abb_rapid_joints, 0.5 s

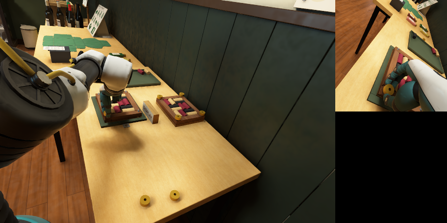R joints -17 43 104 55 -49 -23, 363 -374 50, 1 2 -100, 90 45 1, 18, tips 14 31 124, 23 63 125, 6 64 125, -10 43 56, -22 42 51. Torso joints 442. Base. Camera -176 -564 430, 85 -4 -53, 5 -99 15
MoveAbsJ [-16.7,42.9,104.4,55.1,-48.5,-22.5], vmax, fine, tool0;
g_MoveTo 17.5;
Set_thumb [14.0,30.9,123.7];
Set_index [23.5,63.1,125.4];
Set_middle [5.9,63.7,124.8];
Set_ring [-9.9,42.9,55.6];
Set_little [-21.8,41.5,51.3];
Set_torso [442.4];
Set_base [0.0,0.0,0.0];

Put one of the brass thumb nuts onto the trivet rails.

MoveAbsJ [-17.1,42.6,104.7,53.7,-48.0,-21.1], vmax, fine, tool0;
g_MoveTo 25.1;
Set_thumb [14.1,25.9,123.9];
Set_index [23.7,67.7,125.2];
Set_middle [5.9,68.3,124.8];
Set_ring [-10.2,42.4,55.8];
Set_little [-21.2,40.7,52.2];
Set_base [-0.1,0.0,0.0];
